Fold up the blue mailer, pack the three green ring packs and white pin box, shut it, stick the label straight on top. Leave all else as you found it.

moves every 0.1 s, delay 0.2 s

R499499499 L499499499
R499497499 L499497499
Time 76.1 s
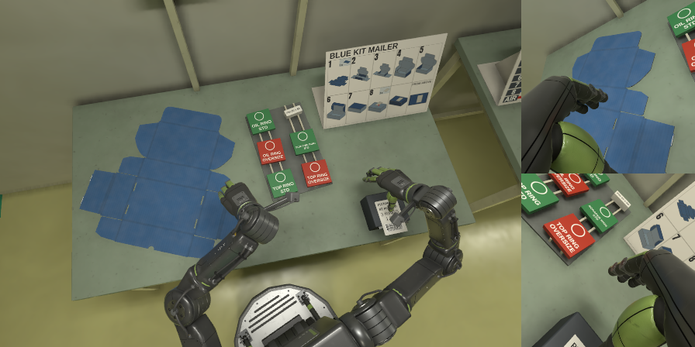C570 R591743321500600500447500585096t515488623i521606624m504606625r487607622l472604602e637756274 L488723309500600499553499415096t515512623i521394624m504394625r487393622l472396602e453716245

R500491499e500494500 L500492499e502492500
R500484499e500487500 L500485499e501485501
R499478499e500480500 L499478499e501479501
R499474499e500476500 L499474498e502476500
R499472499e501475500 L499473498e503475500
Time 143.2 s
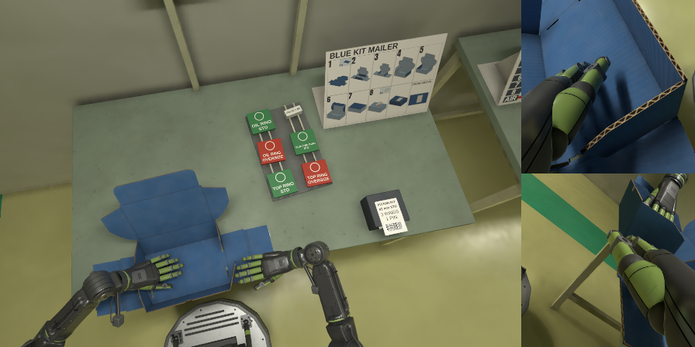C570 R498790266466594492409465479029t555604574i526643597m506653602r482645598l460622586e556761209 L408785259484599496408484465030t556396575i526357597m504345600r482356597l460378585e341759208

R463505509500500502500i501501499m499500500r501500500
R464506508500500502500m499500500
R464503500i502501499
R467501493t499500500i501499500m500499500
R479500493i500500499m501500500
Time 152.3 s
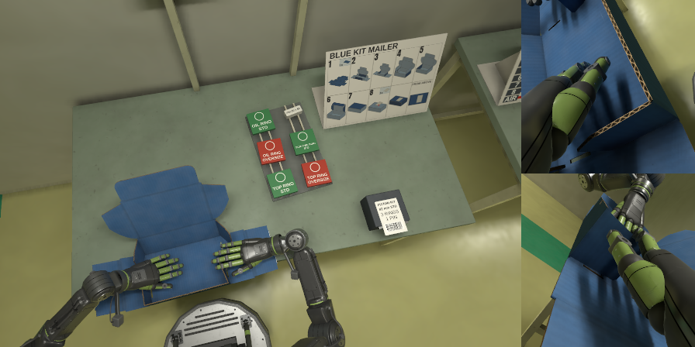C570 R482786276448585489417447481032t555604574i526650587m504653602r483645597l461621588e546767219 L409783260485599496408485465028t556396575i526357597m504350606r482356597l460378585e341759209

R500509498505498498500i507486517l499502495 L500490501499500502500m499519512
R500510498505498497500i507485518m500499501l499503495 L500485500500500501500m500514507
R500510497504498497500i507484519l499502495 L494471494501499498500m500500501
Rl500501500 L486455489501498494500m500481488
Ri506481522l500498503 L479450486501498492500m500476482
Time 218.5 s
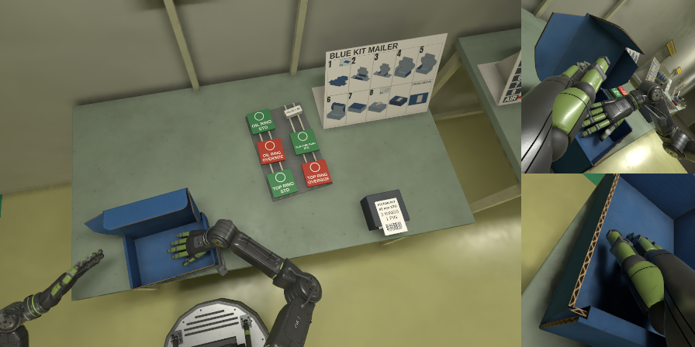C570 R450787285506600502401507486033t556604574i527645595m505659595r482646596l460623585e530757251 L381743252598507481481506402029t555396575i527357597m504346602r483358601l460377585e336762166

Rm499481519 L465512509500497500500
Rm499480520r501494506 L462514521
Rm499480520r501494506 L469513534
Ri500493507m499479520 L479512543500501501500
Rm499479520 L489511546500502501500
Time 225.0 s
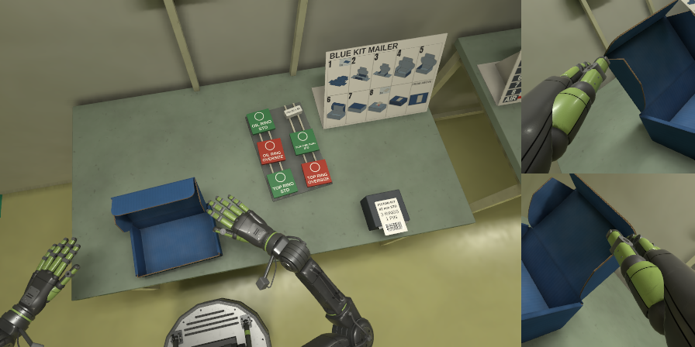C570 R480739298458584535435445552029t556604574i526643597m505653602r482645598l460623585e561750223 L369738268531584546476553419029t556396575i527357597m504347603r482355598l460378586e324748167

R502494503502505502500 L497496510
L500499501501499500500
R500500499
hold
hold
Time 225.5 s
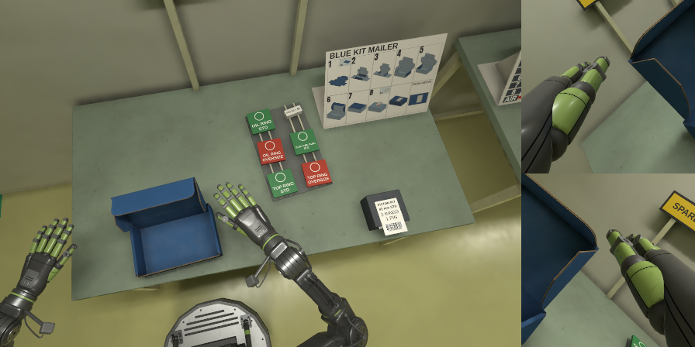C570 R481733302459579545447439560029t556604574i526643597m505653602r482645598l460623585e559752223 L365735278520581556475559423029t556396575i527357597m504347603r482355598l460378585e324748173

hold
R501499499 L499499499
R502499498
hold
L500500499
R500499499
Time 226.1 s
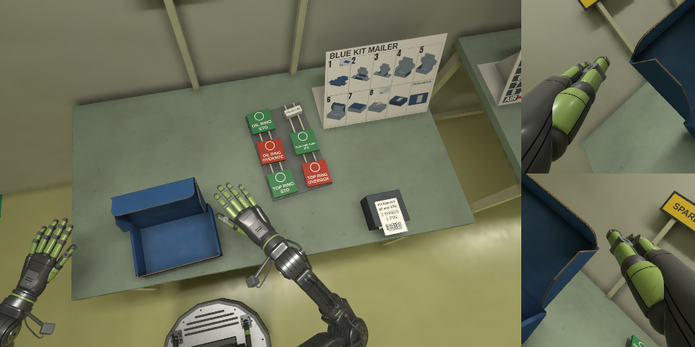C570 R481733302459580545447439560029t556604574i526643597m505653602r482645598l460623585e559752223 L365735278520581556476559423029t556396575i527357597m504347603r482355598l460378585e324748172

hold
R500498499 L500499500
R500495500e501494501 L500495500e500496500
R500488500e500488500 L500488500e500489500
R500481500e500481500 L500481500e500482500
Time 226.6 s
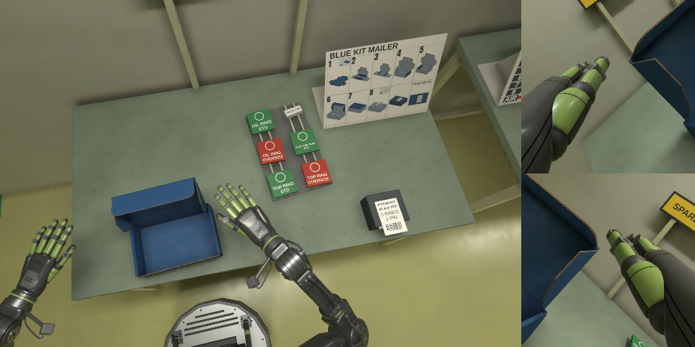C570 R481733302459580545447439560029t556604574i526643597m505653602r482645598l460623585e559752223 L365735278520581556476559423029t556396575i527357597m504347603r482355598l460378585e324748172

R500476499e500477502 L500476500e499478501
R500474499e501477503 L500474499e498477502
R500477500e500479502 L501477499e499479501
R500480500e500480500 L501479499e500480500
R500480499e499480500 L500480500e501480500
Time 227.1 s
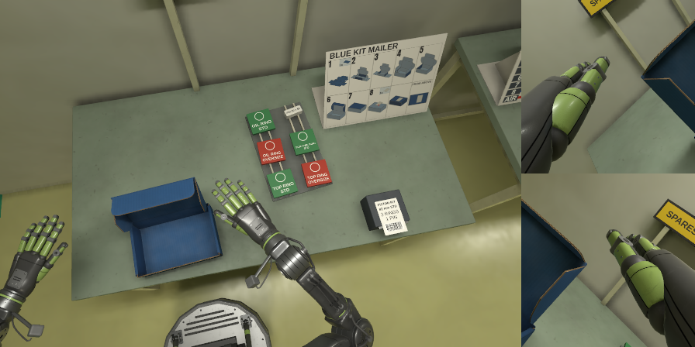C570 R481721302459580545447439560029t556604574i526643597m505653602r482645598l460623585e560740224 L365723278520581556476559423029t556396575i527357597m504347603r482355598l460378585e323736173

R501479499e500480500 L500479500e500480500
R501479499e500480500 L500479499e500480500
R500480499e500481500 L500480499e500481499
R500480499e499481500 L500481499e501481499
R500480499e499481500 L500481499e501481499
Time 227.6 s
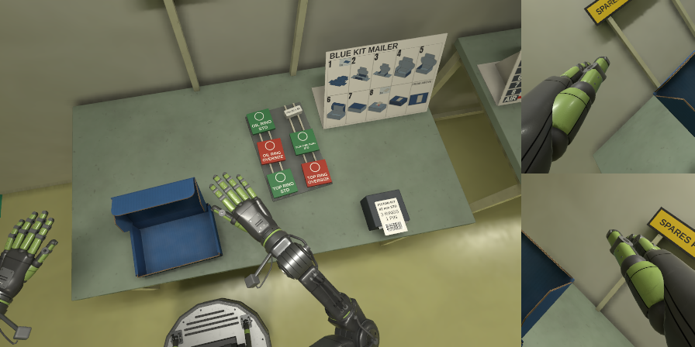C570 R481710302459580545447439560029t556604574i526643597m505653602r482645598l460623585e560729224 L365712278520581556476559423029t556396575i527357597m504347603r482355598l460378585e323725173

R500484499e499482498 L500484499e502483498
R500491499e499488497 L501490499e502489498
hold
hold
hold
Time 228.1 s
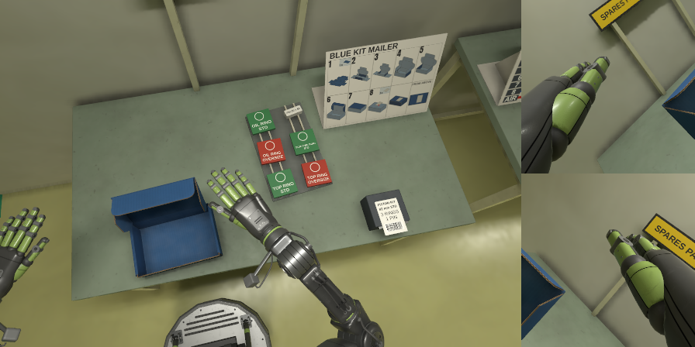C570 R481704302459580545447440560029t556604574i526643597m505653602r482645598l460623585e560722223 L365706278520581556476559423029t556396575i527357597m504347603r482355598l460378585e324718172

hold
hold
Lt504502500i500501500m500497496
Lt524521509i498504503m500499498r501501500
Lt529553525i496508506m500512507r502503502l502500501
Lt508585538i495510508m500521509r503505503l505499500
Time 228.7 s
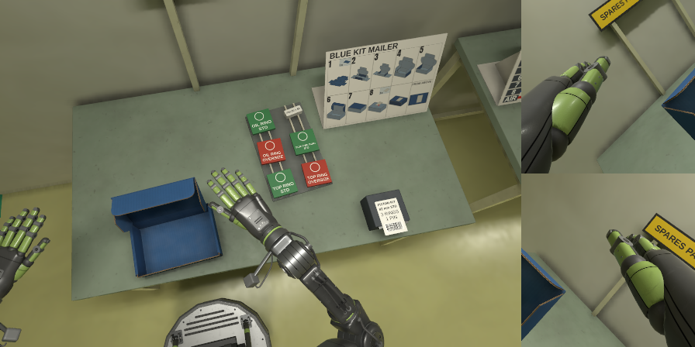C570 R481704302459580545447439560029t556604574i526643597m505653602r482645598l460623585e560722223 L365706278520581556476559423033t563401576i526359599m504347604r482356598l460378585e324718172

Lt465600531i496508506m500522504r504510505l507498499
L500499499t433588507i498505503m500507496r503507503l507498498
Lt446554493
Lt471523490m500499497r501503501
Lt491508493
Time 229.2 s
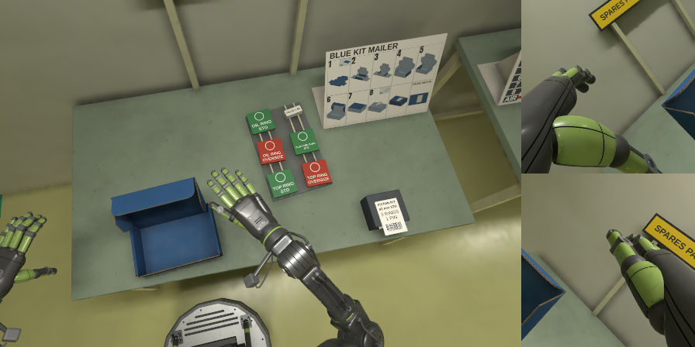C570 R481704302459580545447439560029t556604574i526643597m505653602r482645598l460623585e560722223 L365706278520581556476559423096t524528614i521370607m504368609r487366603l468375584e324718172

Lt494503496m500501500
Rt504498501i500500501 Lt498502497
Rt523479509i499497504m500497503r500499501 Lt500501499l500500501
Rt529447525i497492507m500490506r502496503l502501500
Rt508416537i496492507m499484506r504491505l505501500
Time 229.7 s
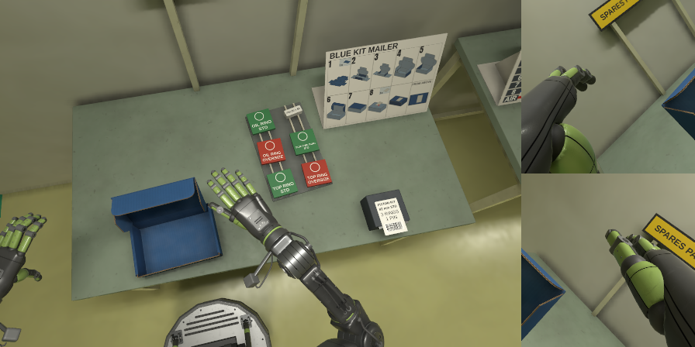C570 R481704302459580545447439560033t564599577i526642598m505652602r483645598l460623585e560722223 L365706278520581556476559423096t514536606i521370607m504369608r488369604l469375583e324718172

Rt465400531i496491506m499486502r504492504l508502499
Rt434416511m500488500r503492503l507501499 Ll500500499
Rt448450496i499496502
Rt471476490m500497500r501497501 Ll500499499
Rt490488492r500499500 Ll501501501
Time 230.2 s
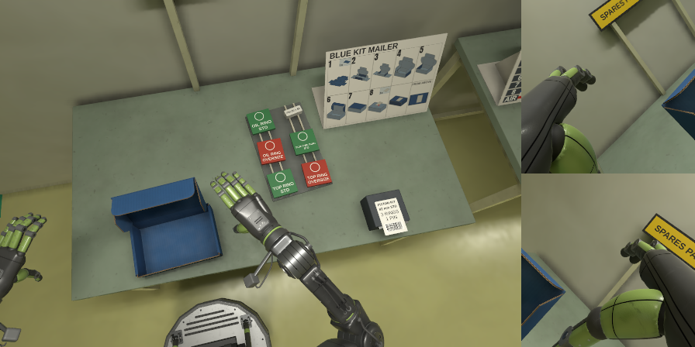C570 R481704302459580545447439559096t526475614i521630607m504631608r487632604l468624584e560722223 L365706278520581556476559423096t515536606i521370607m504369608r488369604l469376583e324718172

Ll500501501
Rt498497496 Ll500499500
B505499500
B514498499
B526496499
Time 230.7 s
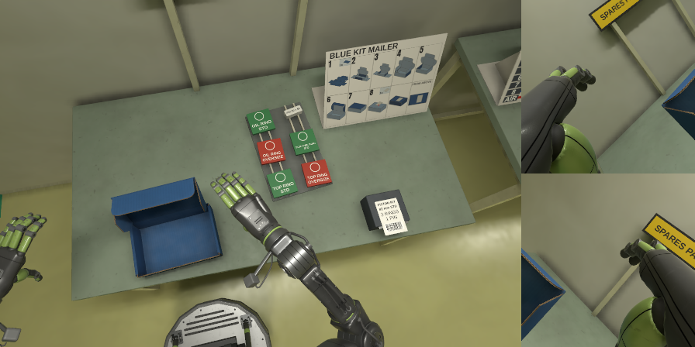C570 R481703302459579545447439559096t515464606i521630607m504630608r488631604l469625584e560722224 L365706278520581556476559423096t515536606i521370607m504369608r488369604l469375583e324718173

B537495498
B546493498
B551492498
B554492498
B554492497
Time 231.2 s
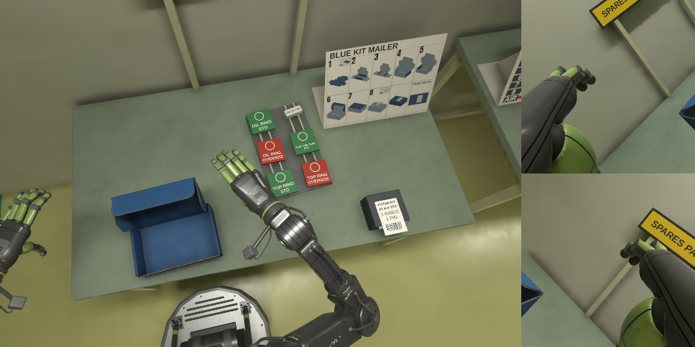C570 R481704323460580545448439560096t515464606i521630607m504630608r488631604l469625584e559722244 L364706300520581556475559423096t515536606i521370607m504369608r488369604l470376584e323718195

B551493497
B545494498
B537495499
B528496499
B516497499
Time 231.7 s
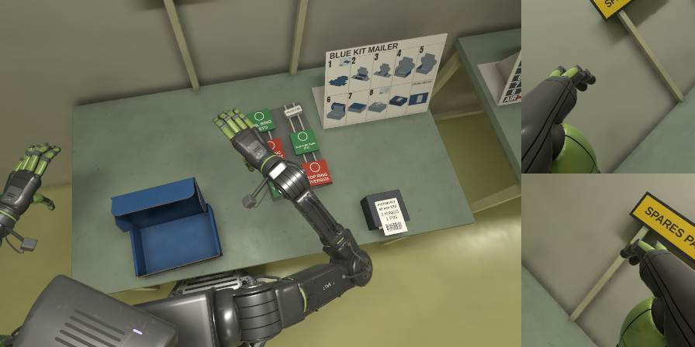C570 R480704350460580545448440560096t515464606i521630607m504630608r487631604l469625584e558722268 L364706327520581555475559423096t515536606i521370607m504369608r488369604l470376584e321718221

hold
hold
hold
hold
hold
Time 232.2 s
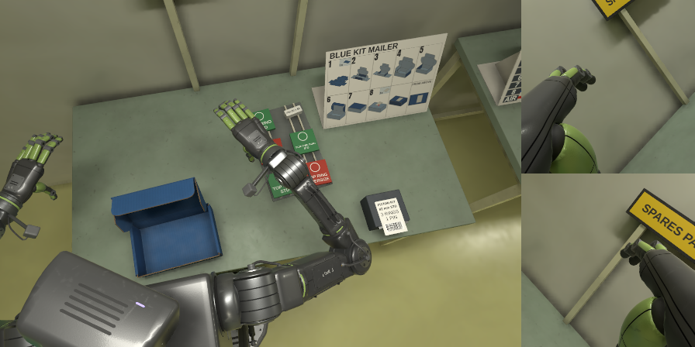C570 R481703352460579546448439560096t515464606i521630607m504630608r487631604l469625584e558722272 L365705330520581556474559424096t515536606i521370607m504369608r488369604l470376584e321718225

hold
hold
hold
hold
R512502495498489493500t500506506i500490508m500490508r500490508l502493508e515480497
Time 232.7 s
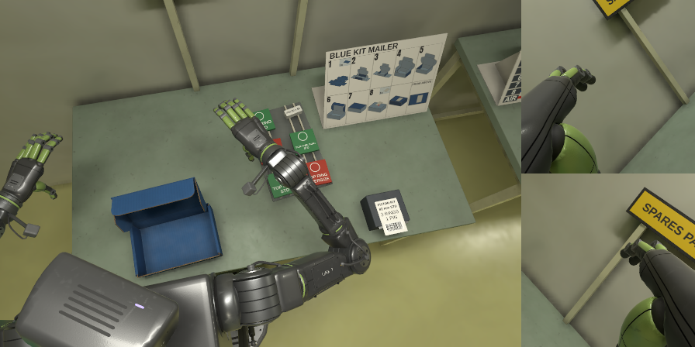C570 R481704353460580545448439560096t515464606i521630607m504630608r487631604l469625584e558722273 L364706331521581555474559423096t515536606i521370607m504369608r488369604l470376584e321718226

R524505492496479486500t500512510i500488510m500488510r500487510l503491510e523465497
R530504490496475485500t500511509i500487510m500488510r500488510l502492509e518467501
R529503489495473485500t500509506i500487508m500488508r500488508l501490509e510475509
R527503488495473485500t500506503i500494504m500494504r500493505l500490508
R526504488495473484500t500504502i500495503m500494503r500494503l500495504
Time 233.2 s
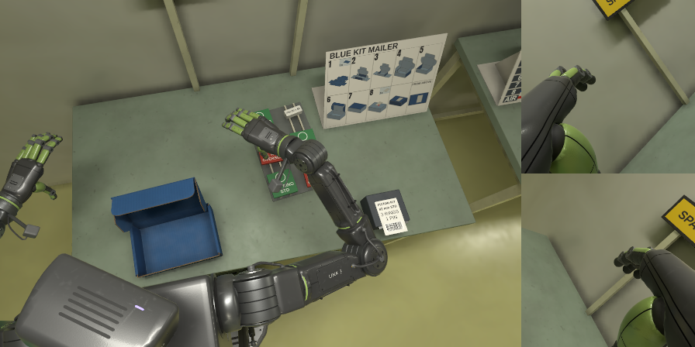C570 R492706348465590527419457540096t515476617i521614619m504616621r487616617l472614595e565709273 L364706331521581555474559423096t515536606i521370607m504369608r488369604l470376584e321718226

R526506488495473484500t500504502i500497502m500496502r500497502l500497502
R526507488496474484500t500506504
R527514488496474484500t500500499i500496502m500498501 L500499499
R526522489495475484500t500499500i500499500r500499500
R522534491496479486500t500502501
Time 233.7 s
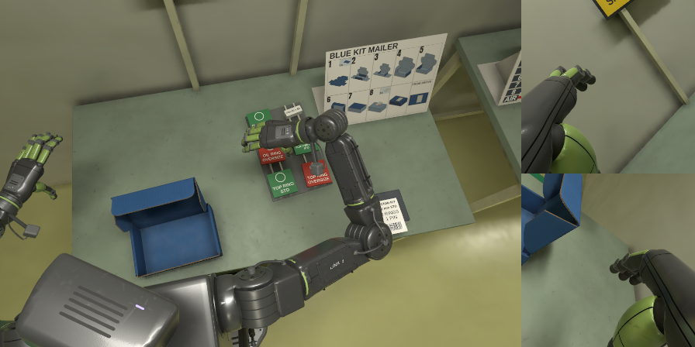C570 R507711342485599507401485495096t515483621i521608623m504609624r488610620l472607601e564701283 L364706331520581555474559423096t515536606i521370607m504369608r488369604l470376584e321718226

R518543495497484490500e498503502
R512549498498490494500i500501500m500501500e501502496
R507550501499496497500e500507494
R505551502500499498500
R503552503
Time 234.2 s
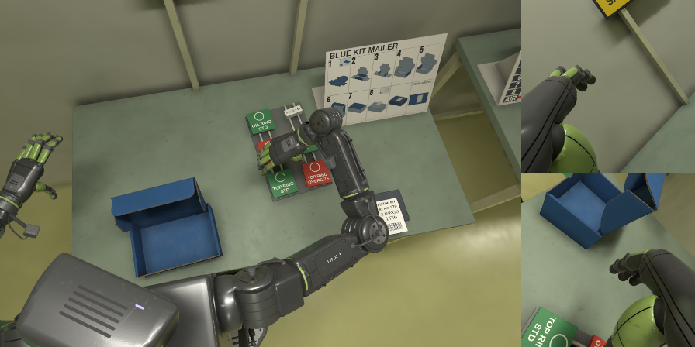C570 R516734340499600500404499471096t515485622i521609623m504609624r488609620l472607601e563703284 L364706331520581555474559423096t515536606i521370607m504369608r488369604l470376584e321718226

R503551504
R502547503
R501528501
R501509500
R500499499
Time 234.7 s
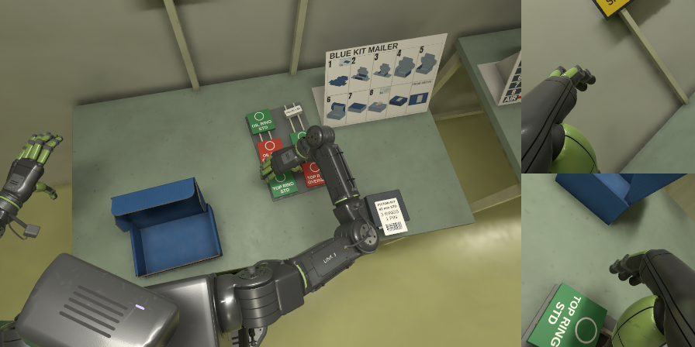C570 R518759342500600499404499471096t515485622i521609623m504609624r488609620l472607601e560712282 L364706331521581555474559423096t515536606i521370607m504369608r488369604l470376584e321718226

hold
hold
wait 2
R500498499
hold
hold
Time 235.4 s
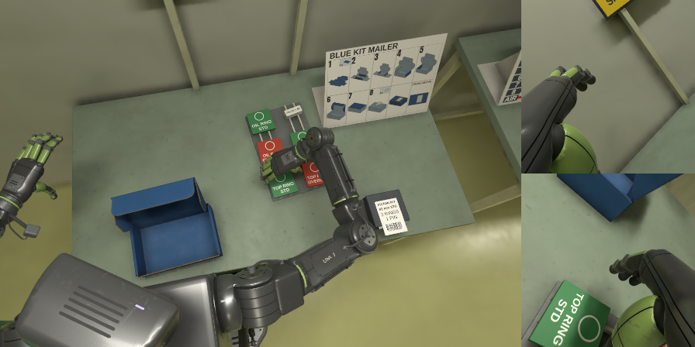C570 R518759342500600500404500471096t515485622i521609623m504609624r488609620l472607601e560712282 L364706331520581555474559423096t515536606i521370607m504369608r488369604l470376584e321718226

hold
R500513499
R501527499
R501533499
R500531499
R500524499
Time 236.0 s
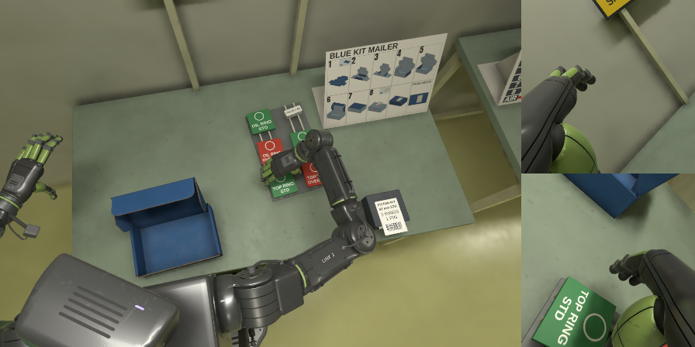C570 R518767342500600500404499471096t515485622i521609623m504609624r488609620l472607601e558715282 L364706331520581555474559423096t515536606i521370607m504369608r488369604l470376584e321718226

R500515499
R500507499
hold
hold
hold
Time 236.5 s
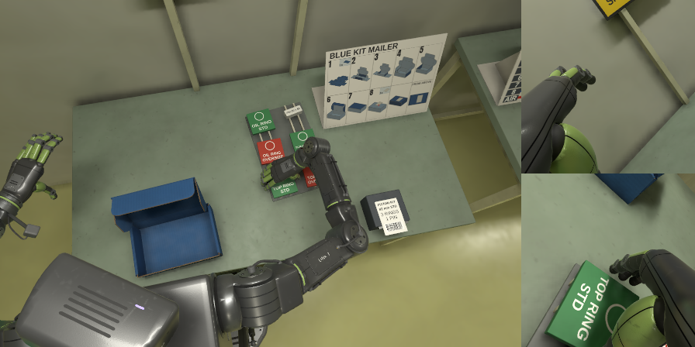C570 R518776343499600500404499471096t515485622i521609623m504609624r488609620l472607601e556718282 L364706331520581555474559423096t515536606i521370607m504369608r488369604l470376584e321718226

Rt500506502i500495502m500494501r500496501l500496503
hold
Ri500495502
Rm500494500r500493501l500498501
Ri500493500
Rt500498499i500496500m500495500r500494500l500503498
